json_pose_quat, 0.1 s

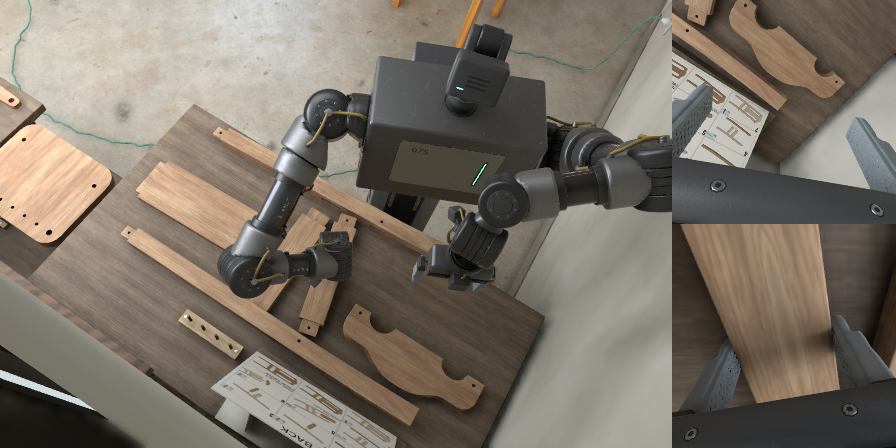R 229 -206 26, -1 0 -100, -19 -98 0, 70. L 387 16 520, 0 0 -100, 0 100 0, 110. Base. Camera 772 -229 1551, -42 1 -91, -13 99 7
{"right": {"position": [0.229, -0.206, 0.026], "rotation": [0.001, 0.995, -0.096, -0.003], "gripper": 0.070}, "left": {"position": [0.387, 0.016, 0.520], "rotation": [0.000, 0.000, -1.000, 0.000], "gripper": 0.110}, "base": [0.000, 0.000, 0.000]}

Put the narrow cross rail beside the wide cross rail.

{"right": {"position": [0.233, -0.205, 0.016], "rotation": [-0.001, 0.994, -0.105, 0.001], "gripper": 0.055}, "left": {"position": [0.387, 0.017, 0.520]}}
